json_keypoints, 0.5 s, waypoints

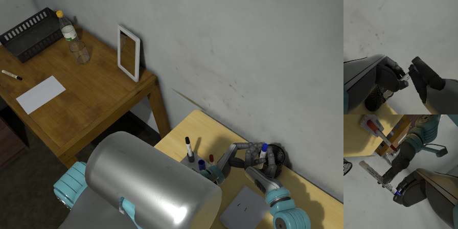R 493 -25 980, 96 29 4, -29 96 4, 11, tips 15 33 124, 21 59 126, 4 59 126. L 499 -15 929, 53 -85 -4, -85 -52 -9, 11, tips 15 -33 125, 21 -60 125, 4 -60 125. Base. Camera 1 -228 1836, 42 47 -78, 60 -79 -16
{"right": {"points": [378.6, -59.9, 974.4, 497.9, -39.9, 979.1, 489.0, -10.7, 980.5], "thumb": [15.2, 33.5, 124.3], "index": [21.3, 59.2, 125.8], "middle": [3.8, 58.8, 125.6]}, "left": {"points": [435.4, 87.0, 934.1, 485.2, -23.1, 927.7, 511.9, -6.7, 930.4], "thumb": [15.5, -33.4, 124.5], "index": [21.2, -59.8, 124.9], "middle": [4.5, -59.7, 125.4]}, "base": [0.0, 0.0, 0.000]}

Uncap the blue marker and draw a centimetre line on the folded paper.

{"right": {"points": [378.7, -59.9, 974.6, 496.4, -35.0, 979.3, 490.6, -15.8, 980.1], "thumb": [18.7, 64.4, 110.7], "index": [19.6, 38.2, 116.1], "middle": [4.8, 47.9, 120.5]}, "left": {"points": [435.4, 86.3, 934.0, 490.0, -20.9, 928.2, 507.0, -10.5, 929.9], "thumb": [17.9, -64.6, 111.0], "index": [20.1, -41.8, 117.4], "middle": [4.4, -48.2, 119.9]}, "base": [-0.1, 0.1, 0.000]}
